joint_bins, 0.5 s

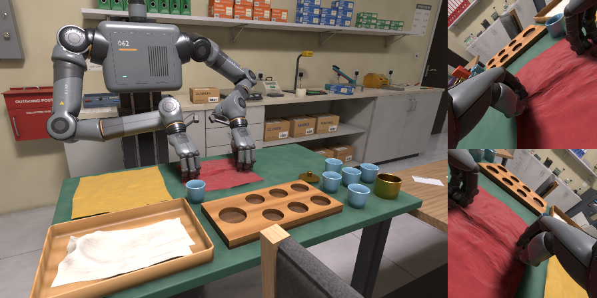R joints 21 18 -70 111 -11 -86 77, 418 73 19, 2 6 -100, 100 5 2, 8, tips 17 35 123, 25 59 125, 6 60 124, -13 54 121. L joints -16 63 -31 132 7 -51 58, 418 246 15, 2 -4 -100, -100 6 -2, 3, tips 18 -40 121, 25 -58 123, 6 -60 123, -13 -57 121. Torso joints 670. Base. Camera 1167 -159 381, -86 39 -34, 42 91 1

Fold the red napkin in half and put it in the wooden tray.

128 128 129 134 128 122 126 120 127 110 128 130 143 128 128 143 129 126 149 128 128 128 128 128 128 128 128 2 128 126 128 128 129 129 128 129 128 128 129 128 128 128 128 128
